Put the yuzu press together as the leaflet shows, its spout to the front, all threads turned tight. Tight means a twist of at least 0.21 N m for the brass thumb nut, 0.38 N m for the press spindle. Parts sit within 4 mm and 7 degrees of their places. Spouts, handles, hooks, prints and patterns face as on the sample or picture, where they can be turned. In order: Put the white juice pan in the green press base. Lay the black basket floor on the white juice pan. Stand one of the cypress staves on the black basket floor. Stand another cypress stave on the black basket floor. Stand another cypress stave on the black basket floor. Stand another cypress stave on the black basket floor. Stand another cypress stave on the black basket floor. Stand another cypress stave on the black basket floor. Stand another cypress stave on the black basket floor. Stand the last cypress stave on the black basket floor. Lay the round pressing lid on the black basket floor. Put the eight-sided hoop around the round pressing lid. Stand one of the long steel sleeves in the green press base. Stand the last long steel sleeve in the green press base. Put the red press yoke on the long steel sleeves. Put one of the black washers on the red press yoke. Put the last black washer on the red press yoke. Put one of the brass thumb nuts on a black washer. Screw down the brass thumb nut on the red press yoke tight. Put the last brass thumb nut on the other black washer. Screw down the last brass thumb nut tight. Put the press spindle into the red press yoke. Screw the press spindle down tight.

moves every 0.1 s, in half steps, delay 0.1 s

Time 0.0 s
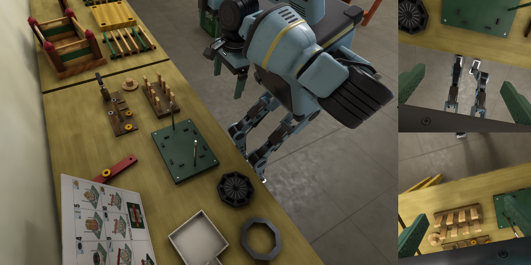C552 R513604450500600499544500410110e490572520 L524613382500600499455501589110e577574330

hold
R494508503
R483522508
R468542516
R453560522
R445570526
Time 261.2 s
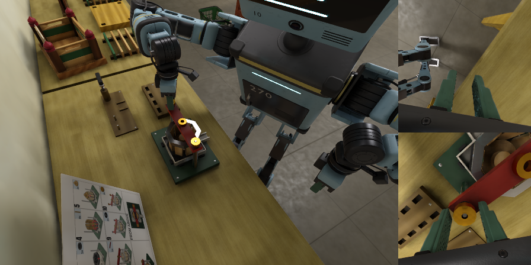C552 R478644394500600499506499400040e449599466 L590651317501600500431500427024e665594299

R500500500500488500500
hold
hold
R500500500500516500460
R500500500500532500500
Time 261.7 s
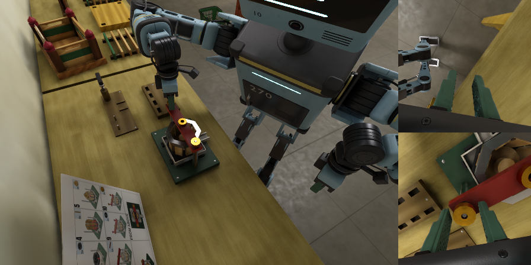C552 R478644394500600499512499401040e449599466 L590651317501600500431500427024e665594299

R500500500500546500500e501492504
R500500500500556500500
R500500500500560500500
R500500500500556500500
R500500500500534500500
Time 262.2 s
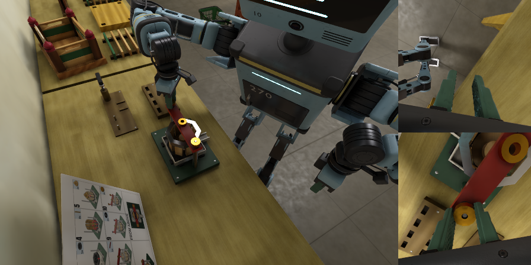C552 R478644394500600499468499405028e450598466 L590651317501600500431500427024e665594299

R500500500500512500500
hold
hold
R500500500500484500512
R500500500500464500500
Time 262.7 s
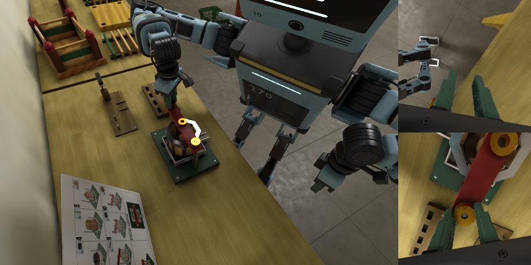C552 R478644394500600499463499407037e450598466 L590651317501600500431500427024e665594299

R500500500500436500500
R500500500500410500500e500500500
R500500500500396500500
R500500500499394501500
R500500500499394501500e500502500
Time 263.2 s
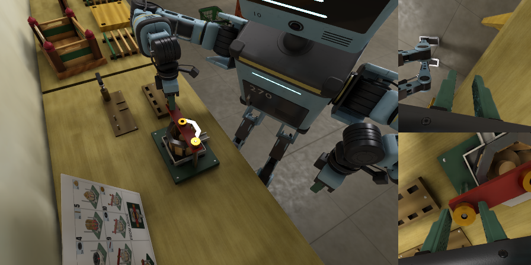C552 R478644394500600499541499409040e449599466 L590651317500600500431500427024e665594299

R500500500501394501500
R500500500501396501500
R500502500500396500500
R500500500500394500500e500502500
R500500500500394500500
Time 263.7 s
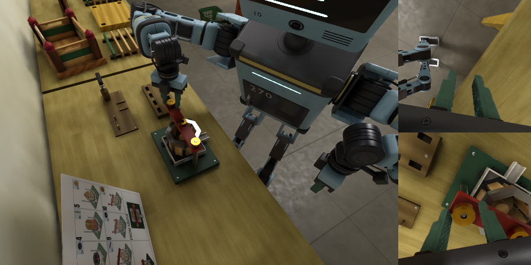C552 R478644394500600499596500473040e449600466 L590651317501600500431500427024e665594299

R499500499500394500500
R500500500500394500500
R500500500500394500500e500500500
R500500500499394501500
R500500500499396501500
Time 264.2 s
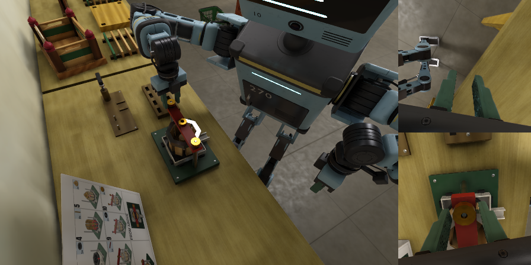C552 R478644394500600499569501572040e449601466 L590651317501600500431500427024e665594299

R500500500501394501500
R500500500501394501500e499500499
R500500500500394500500
R500500500500394500500
R500500500500394500500
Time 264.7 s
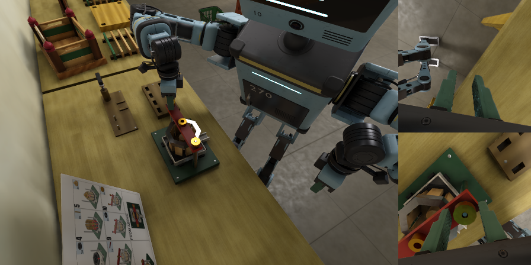C552 R478644394500600499478501598040e449603465 L590651317501600500431500427024e665594299

R500500500500396500500e500502500
R500500500500396500500
R500500500500394500500
R500500500500394500500e500502500
R500500500500394500500
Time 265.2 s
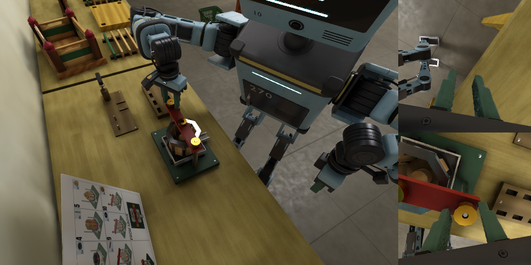C552 R478644394500600499411500546040e448604465 L590651317501600500431500427024e665594299

R500500500500402500500
R500500500500438500500
hold
hold
R500500500500500500500
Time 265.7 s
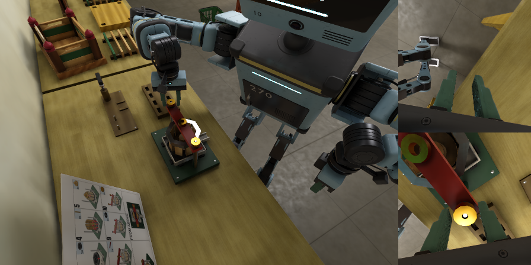C552 R478644394500600499400500490040e448604464 L590651317501600500431500427024e665594299

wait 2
R500500500500516500460
R500500500500536500500
R500500500500566500500e503494503
R501500501500590500500
R501500501500602500500
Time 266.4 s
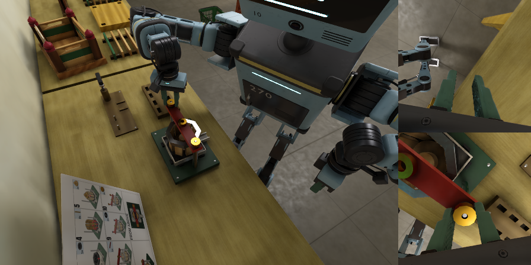C552 R478644394500600499403500526030e448604465 L590651317501600500431500427024e665594299

R501500501500606500500e501494501
R503500500500606500500
R503500500500606500500
R503500500499606499500e503494500
R503500500499604499500
